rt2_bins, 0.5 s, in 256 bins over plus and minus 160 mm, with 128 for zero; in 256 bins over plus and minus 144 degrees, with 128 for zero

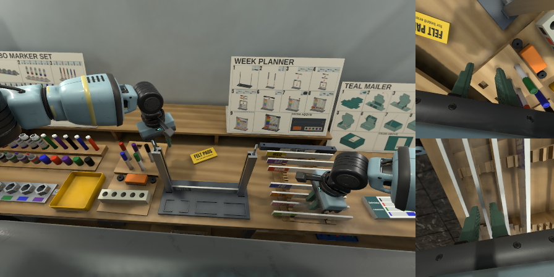R 357 -328 55, 0 0 -100, 100 -1 0, 18. L 501 198 142, 0 0 -100, -54 84 0, 37. Base. Head 4 48. Camera 111 5 627, 67 5 -74, 7 -100 0

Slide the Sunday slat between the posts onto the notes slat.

0 128 128 119 128 128 128 214 128 128 128 128 128 128 170 128 128 128 128 128
